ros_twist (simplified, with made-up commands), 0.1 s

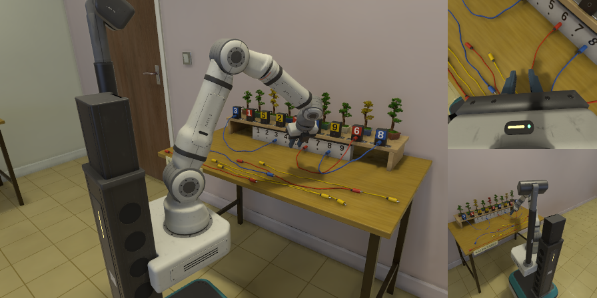R 590 -14 119, 27 51 -82, 89 -46 0, 26. Base. Camera -370 -766 568, 57 74 -36, 78 -63 -4

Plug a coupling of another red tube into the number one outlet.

twist: {linear: {x: -0.136, y: 0.190, z: -0.028}, angular: {x: -0.02, y: 0.03, z: 0.65}}
gripper: {position: 0.026}
cmd_vel: {linear: {x: 0.000, y: 0.000}, angular: {z: 0.00}}
